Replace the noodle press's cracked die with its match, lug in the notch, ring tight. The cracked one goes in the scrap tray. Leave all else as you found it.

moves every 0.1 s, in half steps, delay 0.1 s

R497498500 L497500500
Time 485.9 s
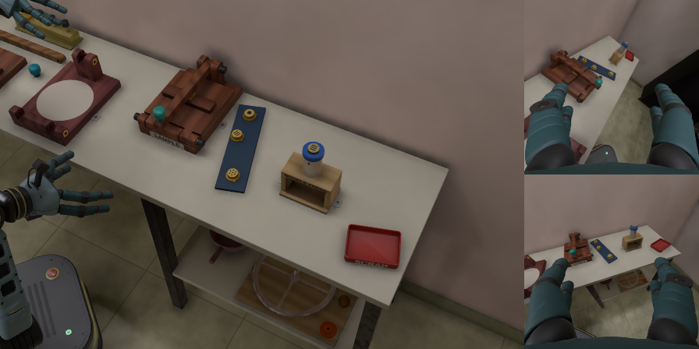C553 R407745430562545564570506428112t519434631i519566631m481566631r481434631e369792369 L364745555584550477500457410112t519566631i519434631m481434631r481566631e287781594

B501499501
B502495503
B504489505
B506483508
R502502493 B509478511
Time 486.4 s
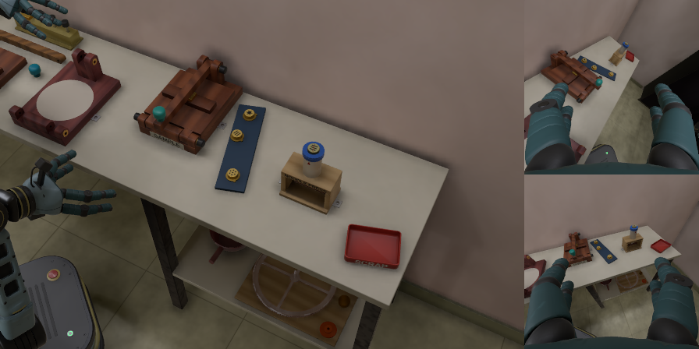C553 R410744430561545565571506429112t519434631i519566631m481566631r481434631e374792367 L366745554584549478502457410112t519566631i519434631m481434631r481566631e288782591

B511473514
L500498497 B513468516
B515463518
B518458520
B519454523
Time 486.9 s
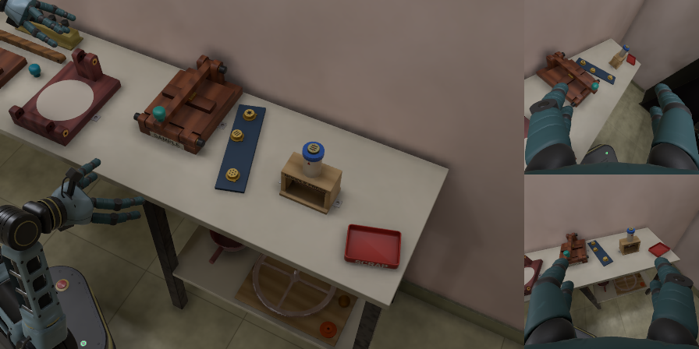C553 R427745424557545569575506434112t519434631i519566631m481566631r481434631e394792360 L375745545585550483507457410112t519566631i519434631m481434631r481566631e294781578

B521450525
B522447527
B524443529
B526440530
B527438531
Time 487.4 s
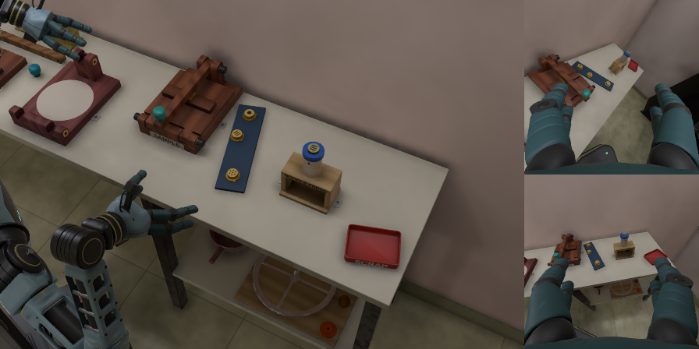C553 R454745418550545574581506442112t519434631i519566631m481566631r481434631e428792351 L390745533587550492516457411112t519566631i519434631m481434631r481566631e307781558

B528436532
B528434534
B529432535
B529431535
B530431535
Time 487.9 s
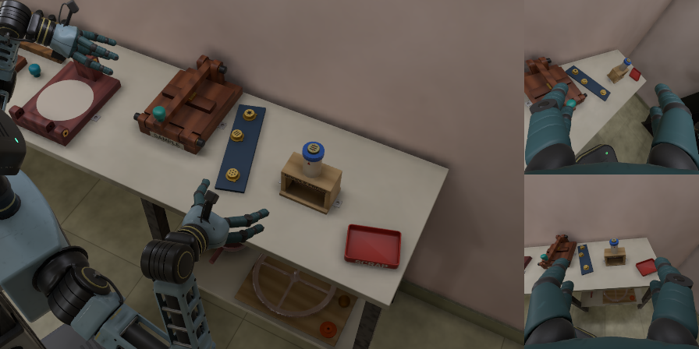C553 R488745414540545580588506452112t519434631i519566631m481566631r481434631e470792344 L410745520587550503527457414112t519566631i519434631m481434631r481566631e324781535

B530431535
B530431535
B529431534
B529433534
B528434533
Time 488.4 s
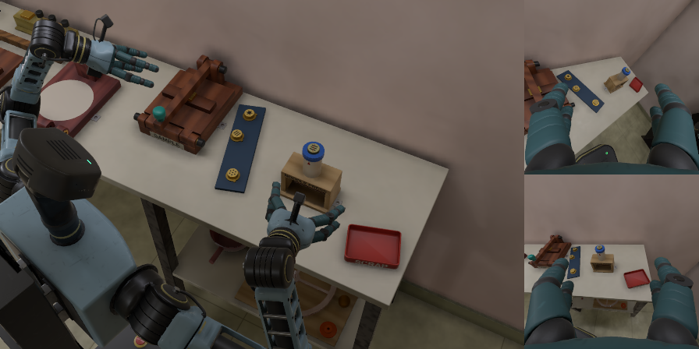C553 R524745415529545585593507464112t519434631i519566631m481566631r481434631e515792343 L432745510586550514538457418112t519566631i519434631m481434631r481566631e345781513

B527436532
B526439531
B525442529
B523445528
B522448526
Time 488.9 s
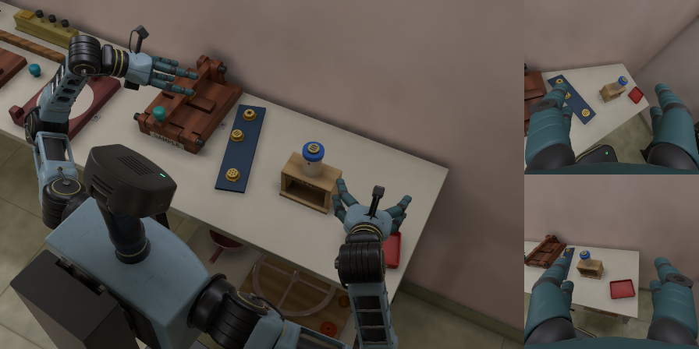C553 R554745419520545587597507475112t519434631i519566631m481566631r481434631e553792347 L453745503583550524547457423112t519566631i519434631m481434631r481566631e366781497

B520452524
B518456522
B516461520
B515465517
B512470515
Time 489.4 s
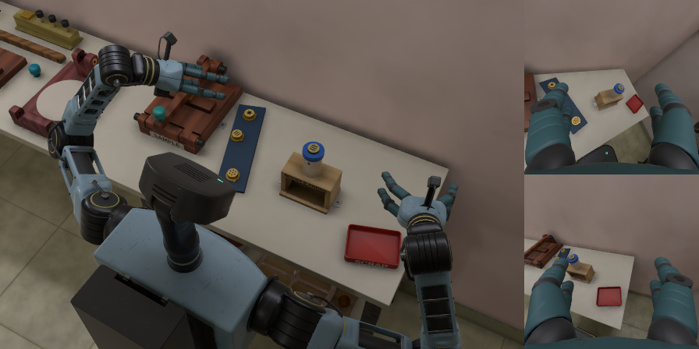C553 R576745424513545589598507483112t519434631i519566631m481566631r481434631e580792352 L468745500581550530553457427112t519566631i519434631m481434631r481566631e381781487

B510475512
B508481510
B506486507
B503492504
hold
